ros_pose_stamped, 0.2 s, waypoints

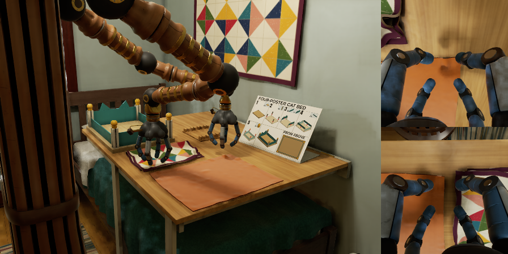R 386 150 77, 0 0 -100, 71 71 0, 65, tips 0 -42 179, 42 0 179, 0 42 179, -42 0 179. L 794 159 78, 0 0 -100, 71 71 0, 64, tips 0 42 179, 41 0 179, 0 -42 179, -42 0 179. Base. Camera -214 -1116 645, 51 81 -29, 85 -53 2
right_pose: {position: {x: 0.3857, y: 0.1497, z: 0.0767}, orientation: {x: -0.383, y: -0.924, z: 0.000, w: 0.000}}
right_gripper: {position: 0.0648}
right_thumb: {thumb_x: 0.0000, thumb_y: -0.0424, thumb_z: 0.1789}
right_index: {index_x: 0.0422, index_y: 0.0000, index_z: 0.1792}
right_middle: {middle_x: 0.0002, middle_y: 0.0420, middle_z: 0.1790}
right_ring: {ring_x: -0.0417, ring_y: -0.0003, ring_z: 0.1791}
left_pose: {position: {x: 0.7940, y: 0.1588, z: 0.0782}, orientation: {x: 0.382, y: 0.924, z: 0.001, w: 0.002}}
left_gripper: {position: 0.0644}
left_thumb: {thumb_x: 0.0000, thumb_y: 0.0423, thumb_z: 0.1787}
left_index: {index_x: 0.0414, index_y: -0.0002, index_z: 0.1786}
left_middle: {middle_x: -0.0001, middle_y: -0.0417, middle_z: 0.1788}
left_ring: {ring_x: -0.0416, ring_y: 0.0001, ring_z: 0.1788}
base: {forward: 0.0000, left: 0.0000, turn_left: 0.000}

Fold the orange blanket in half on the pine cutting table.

right_pose: {position: {x: 0.3949, y: 0.1241, z: 0.1017}, orientation: {x: -0.383, y: -0.924, z: 0.003, w: 0.001}}
right_gripper: {position: 0.0649}
right_thumb: {thumb_x: 0.0000, thumb_y: -0.0426, thumb_z: 0.1789}
right_index: {index_x: 0.0427, index_y: -0.0001, index_z: 0.1792}
right_middle: {middle_x: 0.0002, middle_y: 0.0424, middle_z: 0.1790}
right_ring: {ring_x: -0.0421, ring_y: -0.0003, ring_z: 0.1791}
left_pose: {position: {x: 0.7814, y: 0.1637, z: 0.1024}, orientation: {x: 0.382, y: 0.924, z: 0.000, w: -0.001}}
left_gripper: {position: 0.0646}
left_thumb: {thumb_x: 0.0000, thumb_y: 0.0425, thumb_z: 0.1787}
left_index: {index_x: 0.0423, index_y: -0.0002, index_z: 0.1786}
left_middle: {middle_x: -0.0001, middle_y: -0.0415, middle_z: 0.1788}
left_ring: {ring_x: -0.0424, ring_y: 0.0001, ring_z: 0.1788}
